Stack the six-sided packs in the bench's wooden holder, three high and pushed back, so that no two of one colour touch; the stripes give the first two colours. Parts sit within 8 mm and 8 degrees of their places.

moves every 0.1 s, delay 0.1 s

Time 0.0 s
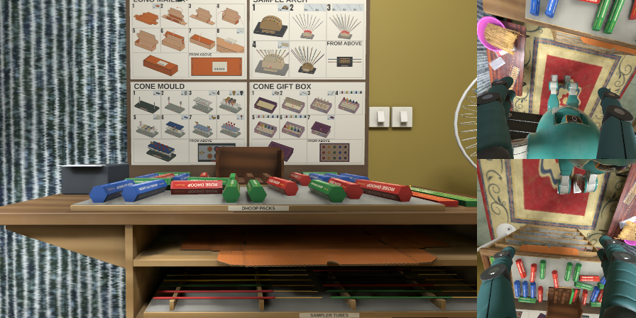C501 R534456293499600500401499484126t500425646i512574647m488574647e602427290 L464452308500600500599500516126t500575645i512426647m488426647e404420271 E491501

hold
R500498500e499502504 L500497500e500502504
R500491499e496502511 L500491499e500504509
R500484499e494498514 L501484499e501500512
R500477499e493493513 L501477499501500500500e502494511
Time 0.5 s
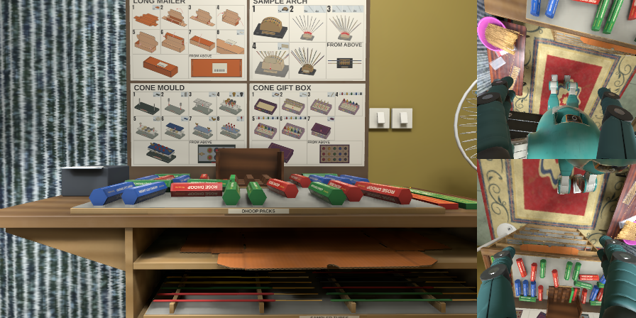C502 R534455293499600500401499484126t500425646i512574647m488574647e601429291 L464452308500600500599500516126t500575645i512426647m488426647e404423272 E491501

R500472499501500500500e491488511 L500472499e505490509
R500474499e494485505 L500474499e505488506
R500476500e498480499 L500475499e504483502
R500478500500500500500e500477496 L500477500e503479498
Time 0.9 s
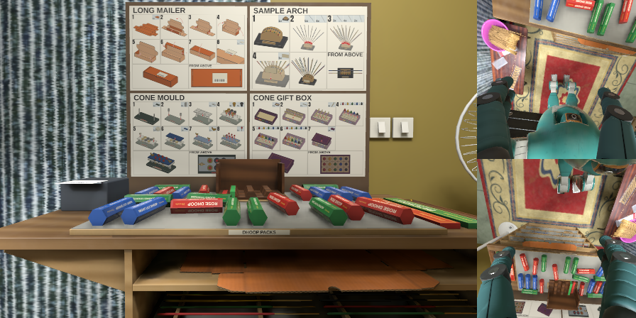C502 R534453292499600501401499484126t500425646i512574647m488574647e598434294 L464450306500600501599500516126t500575645i512426647m488426647e406428275 E491501

R500478499e500477496 L500478500e502478496
R500478499e500478496 L500479500e502478496
R500479500e500478496 L500479500e502478496
R500482501e501480496 L500482501e501479495
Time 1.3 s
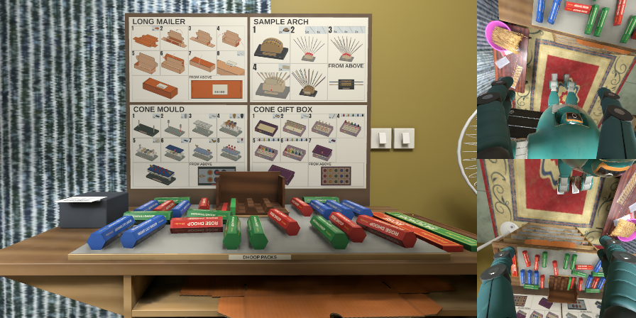C501 R535454290499600501401499484126t500425646i512574647m488574647e599435291 L464451305500600501599500516126t500575645i512426647m488426647e407430272 E491501

R500489502499500500500e502484496 L500490502e500484496
R499498503e502493498 L500499503499500500500e500494499
R499502503499500500500 L499503502
R500501501
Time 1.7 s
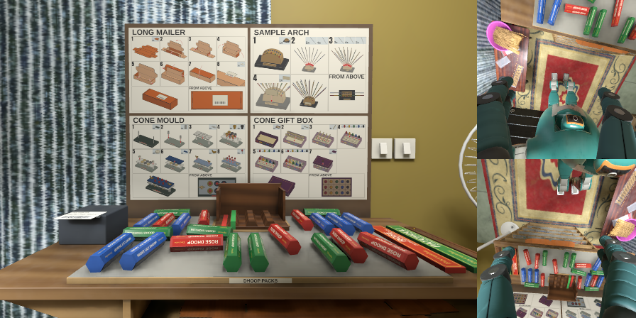C501 R535459290499600500401499484126t500425646i512574647m488574647e599437289 L464456305500600500599500516126t500575645i512426647m488426647e408431270 E491501

L500497499
hold
L500499499t500497500i500503500m500503500
L498505499500499500500t500495500i500505500m500505500e496499497
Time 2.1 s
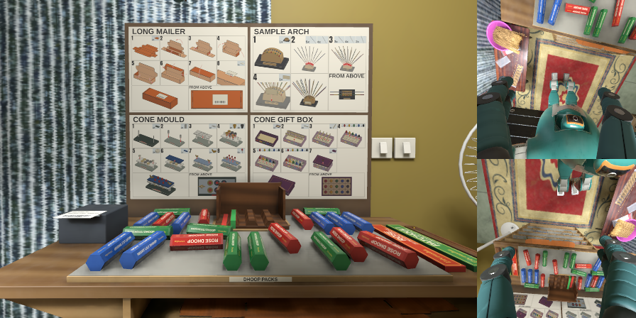C501 R535459290499600500401499484126t500425646i512574647m488574647e599437289 L464455304500600500599500516126t500575645i512426647m488426647e408432270 E491501

L494511498500497500500t500495500i500505500m500505500e490496491
L491518496500492500500t500498500i500501500m500501500e485494486
L488523494500487500500t500495502i500504501m500504501e482497485
L487524495500483500500t500500501i500501500m500501500e482502488
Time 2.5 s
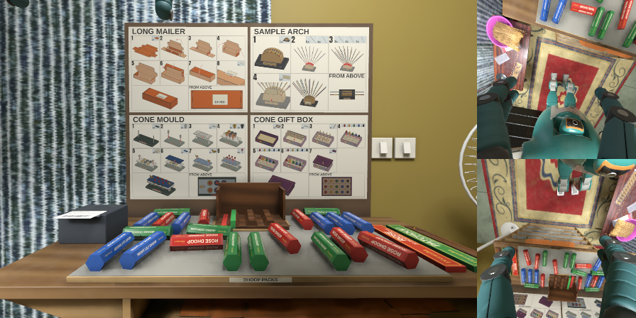C501 R535459290499600500401499484126t500425646i512574647m488574647e599437289 L461462303500600500597500525122t500570646i512431647m488431647e404430267 E491501

L488523496500481500500t500495501i500505501m500505501
L490521496500481500500t500492502i500507502m500507502
L491520496500482500500t500501498i500499499m500499499
L491518496500481500500t500504498i500497499m500497499
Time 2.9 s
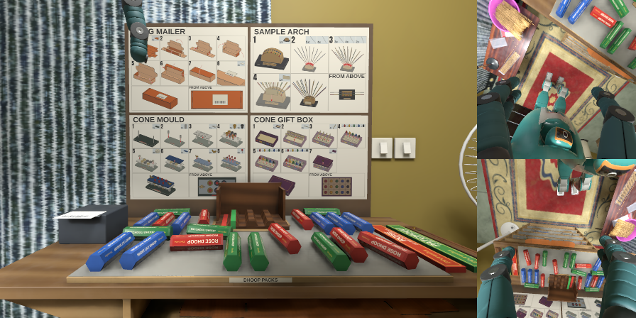C501 R535459290499600500401499484126t500425646i512574647m488574647e600437289 L457472301500600500586500550110t500564648i512436648m488436648e397432263 E491501

L492516496500481499500
L492516496500482500500
L492517497500482500500
L492516497500481500500
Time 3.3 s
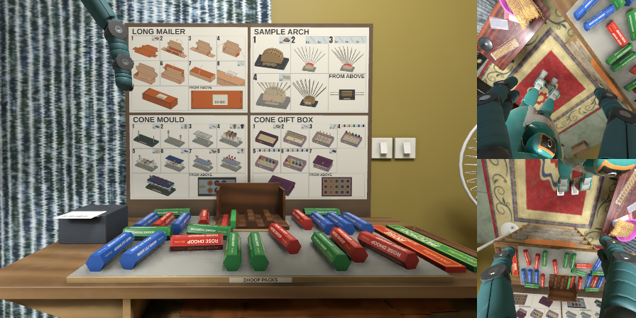C501 R535459290499600500401499484126t500425646i512574647m488574647e600437289 L453479300500600500569500573119t500569645i512433647m488433647e392435260 E491501

L492516496500481500500
L492516496500482500500e492500491
L492516497500481500500e493502493
L492516497500481500500e492506495
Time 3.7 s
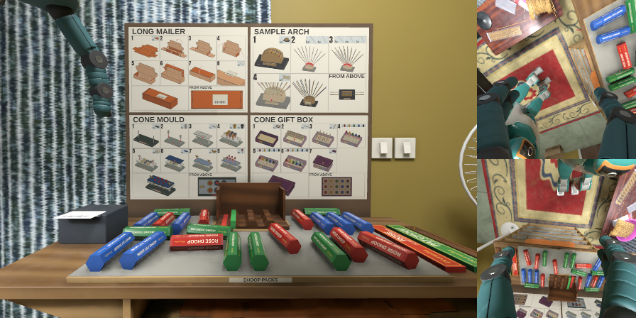C501 R535459290499600500401499484126t500425646i512574647m488574647e599437289 L450486298500600500546500589120t500569645i512433647m488433647e388436257 E491501

L492518496500482500500e491509496
L491518496500482500500
L491518496500481500500
L491520496500481500500
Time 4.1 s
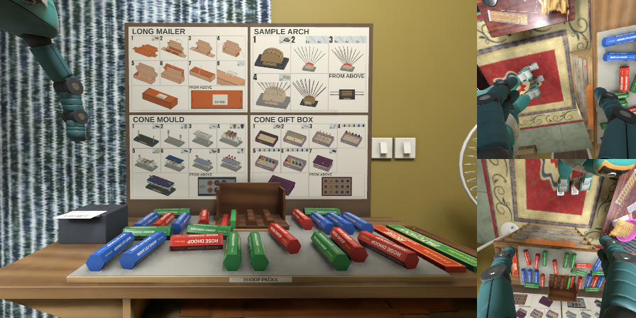C501 R535459290499600500401499484126t500425646i512574647m488574647e599437289 L446494297500600500519500598120t500569645i512433647m488433647e385439255 E491501

L489522496500482500500
L488524495500483500500
L488525494500485500500
L490521495500489500500
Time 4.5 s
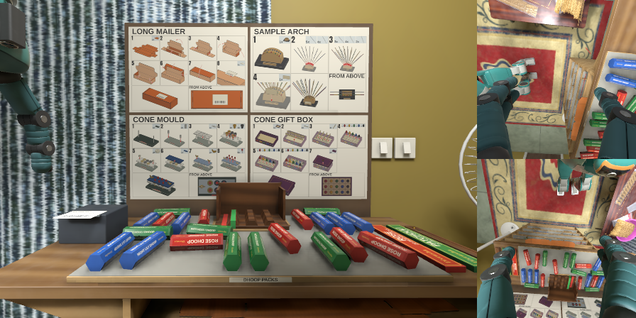C501 R535459290499600500401499484126t500425646i512574647m488574647e599437289 L441504295500600500492500600120t500569645i512433647m488433647e381442252 E491501

L492515497500494500500
L496508499
hold
hold
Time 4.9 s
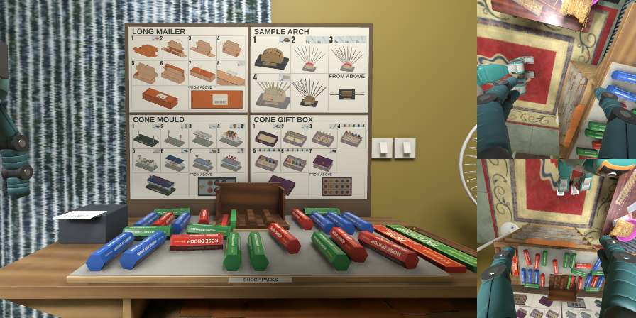C501 R535459290499600500401499484126t500425646i512574647m488574647e599437289 L438510293500600500484500599120t500569645i512433647m488433647e378445250 E491501

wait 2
R499501501
R497502503501501501500
R495503506503502503500
R494503508504503504500e504500497
